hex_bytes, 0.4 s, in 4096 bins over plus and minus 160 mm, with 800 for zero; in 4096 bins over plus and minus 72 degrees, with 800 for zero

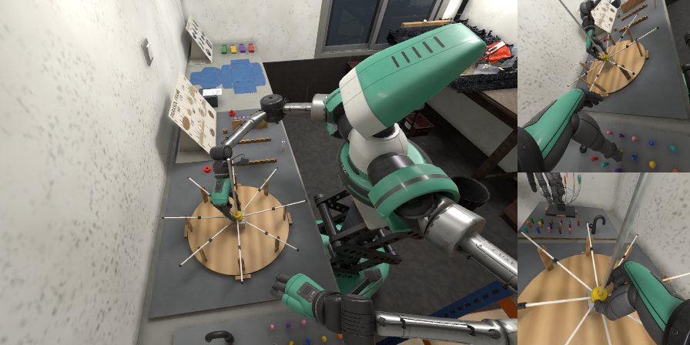R -97 731 490, 38 91 -16, -41 1 -91, 13, tips 15 27 124, 16 66 126, 6 43 65, -10 40 58, -21 40 53. L 91 650 181, 0 100 -1, 68 0 -73, 96, tips 15 12 123, 21 -106 124, 4 -106 125, -12 -107 122, -28 -104 102. Base. Camera 826, -1 73 69, 100 2 0

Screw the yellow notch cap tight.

81E7E180F675806B57FFF80080080080080080080080D7ED80580C7FC7FB80B7E9800800800800800800000800800800800800800800800800800800800800800800800800800
